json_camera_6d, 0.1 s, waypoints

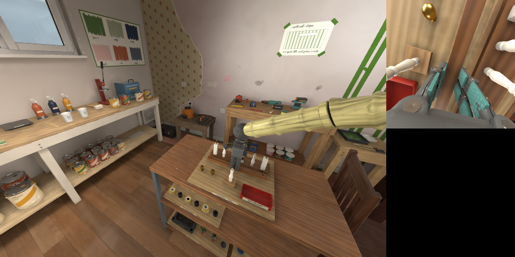R 249 218 765, -1 88 47, 47 -41 78, 27. Camera 1407, 0 -88 -47
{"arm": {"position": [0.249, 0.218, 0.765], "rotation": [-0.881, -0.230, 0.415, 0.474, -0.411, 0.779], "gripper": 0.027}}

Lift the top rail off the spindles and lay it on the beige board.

{"arm": {"position": [0.248, 0.249, 0.777], "rotation": [-0.880, -0.231, 0.414, 0.474, -0.411, 0.779], "gripper": 0.000}}
